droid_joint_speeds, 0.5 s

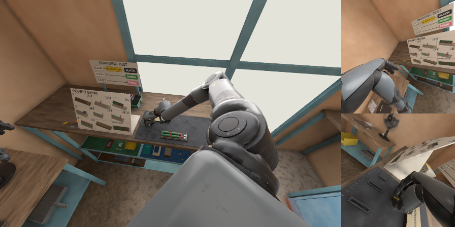R joints 51 67 -99 87 55 2 24, 576 -291 881, 7 6 -100, 79 60 10, 10, tips 17 34 123, 25 62 125, 6 61 124, -13 40 65. L joints 47 64 -28 131 57 -96 61, 538 176 1288, 0 0 -100, -100 0 0, 96, tips 17 13 122, 29 -106 123, 6 -107 125, -18 -107 121. Torso joints 828. Base. Head -44 49. Camera 106 -54 1580, 47 -46 -75, -70 -72 0

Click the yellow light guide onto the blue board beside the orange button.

[0.00, 0.00, 0.00, 0.00, 0.00, 0.00, 0.00, 1.00, 0.000, 0.014, 0.001, 0.000, -0.015, 0.000, 0.000, -0.014, 0.000, 0.000, 0.000, 0.000, 0.00, 0.00, 0.00, 0.00, 0.00, 0.00, 0.00, 0.00, 0.000, 0.000, 0.000, 0.000, 0.000, 0.000, 0.000, 0.000, 0.000, 0.000, 0.000, 0.000, 0.000, 0.000, 0.000, 0.000, 0.00, 0.00]
